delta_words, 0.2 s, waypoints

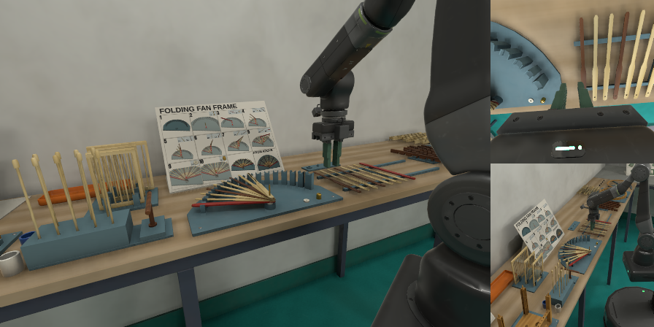R 246 195 658, 0 100 0, 94 0 34, 21. Base. Camera 266, -2 27 96, 100 6 0

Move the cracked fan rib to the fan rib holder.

R left 47 up 20 near 13 cw 1
